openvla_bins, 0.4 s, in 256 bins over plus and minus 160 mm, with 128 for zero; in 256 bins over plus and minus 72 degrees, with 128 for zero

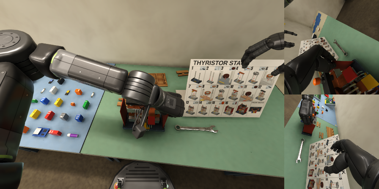R 399 -90 377, 0 62 79, -87 -39 31, 70, tips 15 4 124, 21 89 125, 4 89 126, -12 89 122, -27 91 108. L 105 73 445, 7 29 95, -98 -16 12, 0, tips 16 -37 125, 23 -53 126, 4 -51 125, -13 -48 122, -27 -49 109. Base. Head 0 48. Camera 561, 0 -62 -79

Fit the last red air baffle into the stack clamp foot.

128 128 128 128 128 128 185 128 128 128 128 128 128 128 128 128 128 128 128 128 128 128 128 128 128 128 128 128 29 127 133 128 128 121 128 128 122 128 128 120 128 128 119 128 128 128 128 128 128
